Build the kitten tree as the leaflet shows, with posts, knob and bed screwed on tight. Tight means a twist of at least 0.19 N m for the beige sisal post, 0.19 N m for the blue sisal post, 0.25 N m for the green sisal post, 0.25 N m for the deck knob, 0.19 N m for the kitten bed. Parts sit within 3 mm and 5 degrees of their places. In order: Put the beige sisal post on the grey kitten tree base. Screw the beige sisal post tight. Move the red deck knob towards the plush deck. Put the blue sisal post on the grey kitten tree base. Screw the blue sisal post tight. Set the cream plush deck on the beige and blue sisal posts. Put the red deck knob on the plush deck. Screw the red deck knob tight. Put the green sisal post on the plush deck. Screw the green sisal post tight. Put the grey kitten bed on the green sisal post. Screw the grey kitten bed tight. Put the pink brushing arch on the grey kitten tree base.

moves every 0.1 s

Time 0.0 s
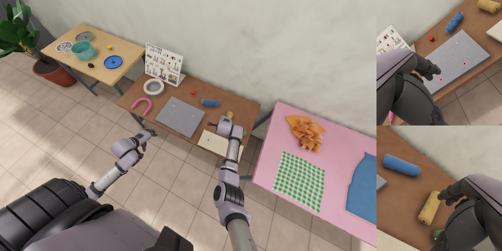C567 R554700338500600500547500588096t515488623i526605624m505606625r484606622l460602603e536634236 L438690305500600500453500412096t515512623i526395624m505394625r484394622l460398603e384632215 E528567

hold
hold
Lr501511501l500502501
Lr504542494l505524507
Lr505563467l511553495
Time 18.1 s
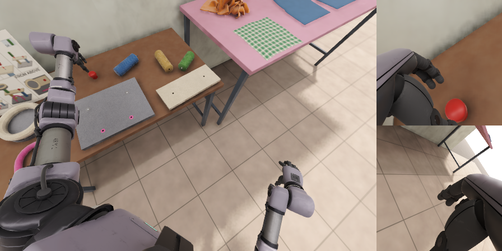C567 R621678259524597505543485589096t515488623i526605624m505606625r484606622l460602603e557646167 L351629400506600503553499415062t515492624i524415626m505415625r489460566l473462560e388595301 E528567

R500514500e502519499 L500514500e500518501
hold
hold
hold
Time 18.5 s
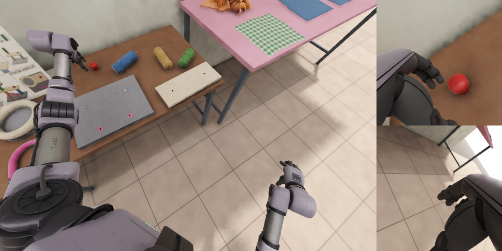C567 R621676259524597505543485589096t515488623i526605624m505606625r484606622l460602603e558647167 L351627400506600503553500415062t515492624i524415626m505415625r489460566l473462560e387595302 E528567

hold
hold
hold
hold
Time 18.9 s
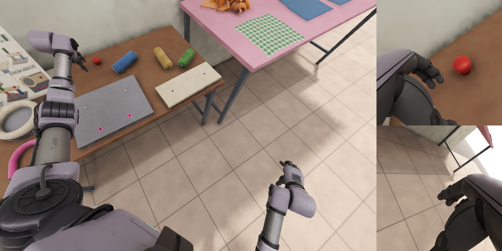C567 R621677259524597505543485589096t515488623i526605624m505606625r484606622l460602603e558647167 L351628400506600503553499415062t515492624i524415626m505415625r489460566l473462560e388595302 E528567

L510495498497508500500t500502500i500498500m500498500
L520489496494517499500t500505500i501494500m500494500
L525486495492525499500t500508500i501491500m500491500
L529487495492529499500
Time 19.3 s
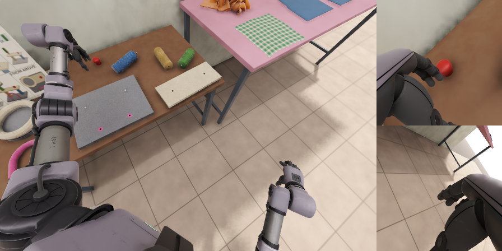C567 R621677259524597505543485589096t515488623i526605624m505606625r484606622l460602603e558647167 L359623398506600493528491404076t515498624i525407626m505407625r489460566l473462560e388593303 E528567

L530489494493531499500
L529491493495532499500
L529494493497533499500t500501500
L528497494499533498500
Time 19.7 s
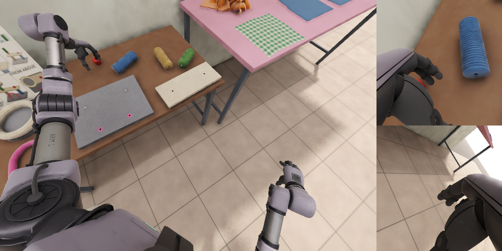C567 R621677259524597505543485589096t515488623i526605624m505606625r484606622l460602603e558647167 L372620395501599485481485403080t515501624i525406626m505405625r489460566l473462560e390590306 E528567

L527499495501532498500
L526501495502532498500
L525503495503531498500
L525505496505530497500
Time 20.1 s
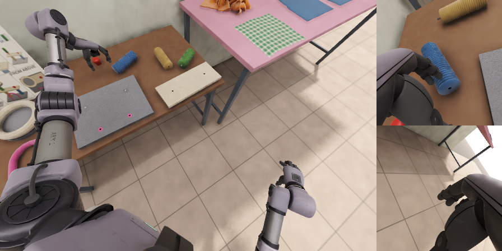C567 R621677259524597505543485589096t515488623i526605624m505606625r484606622l460602603e558647167 L383620393497599490438490422080t515501624i525406626m505405625r489460566l473462560e392589307 E528567

L523506498506527497500
L520507498506523497500
L516507499505519497500
L512506499504514498500
